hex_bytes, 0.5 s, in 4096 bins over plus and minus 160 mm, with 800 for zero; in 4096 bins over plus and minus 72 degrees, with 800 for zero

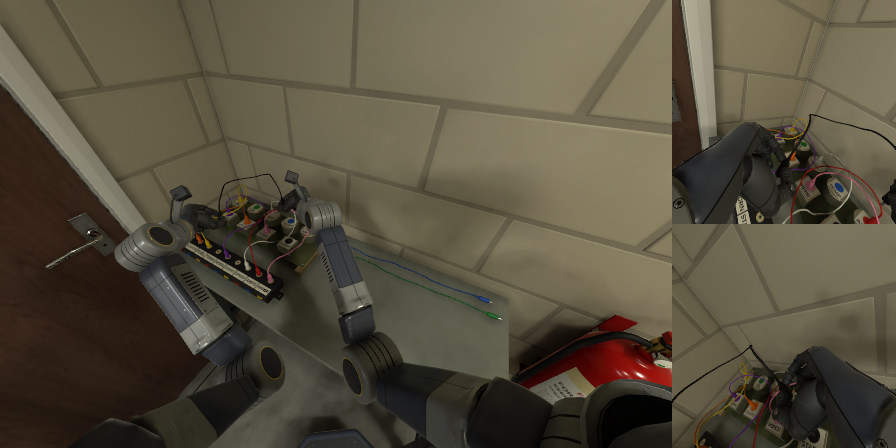R -166 402 554, -82 48 31, 34 -2 94, 1, tips 18 35 106, 19 57 107, 6 45 65, -10 42 58, -22 42 52. L -317 402 483, 47 61 63, 76 8 -64, 2, tips 19 -34 106, 19 -57 108, 7 -45 64, -10 -42 57, -22 -41 52. Base. Camera 624, 0 66 75, 100 0 0

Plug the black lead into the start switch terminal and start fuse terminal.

69B7FD8D07FC8117FAFFF80080080080080080080080080080080080080080080061C82489F831833838FFF800800800800800800800800800800800800800800800800800800
